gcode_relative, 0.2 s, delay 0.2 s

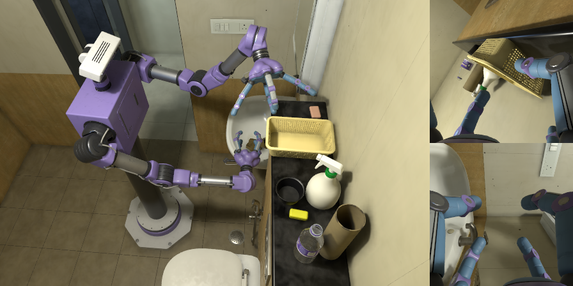R 637 136 976, -9 100 3, 69 4 72, 90, tips 0 -55 179, 54 0 179, 0 55 178, -54 0 178. L 747 -92 1487, 36 -79 -50, -3 53 -85, 65, tips 0 42 179, 145 0 158, 0 -42 179, -146 0 158. Camera 734 -908 2383, -15 57 -81, 98 19 -6

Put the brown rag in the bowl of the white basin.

T1 G91 G1 X4.1 Y2.5 Z21.5 A0.3 B-0.2 C-0.2 S89.8
T2 G91 G1 X-26.4 Y12.8 Z15.8 A0.0 B0.0 C0.0 S65.1
